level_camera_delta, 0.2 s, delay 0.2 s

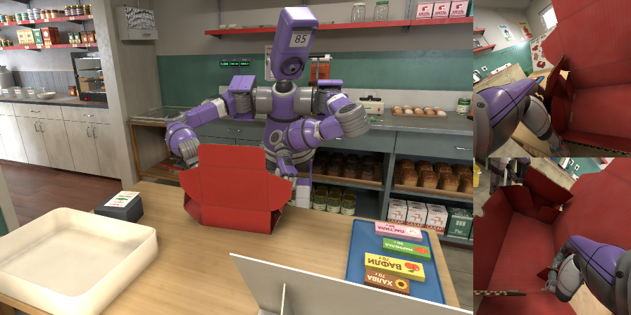R -95 534 949, -6 100 3, 72 6 -69, 0, tips 18 36 105, 20 51 106, 7 45 63, -10 43 55. L 148 514 996, -15 95 -27, -28 22 93, 74, tips 13 14 122, 15 -108 123, 6 -43 74, -10 -40 66. Base. Camera 580, -1 34 94, 100 3 0

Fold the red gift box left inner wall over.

R500515503503500500500t503520489i504482489m500499501r500500500 L487488467506499502497t502498502i501501501m500499501r500500500 B500500500
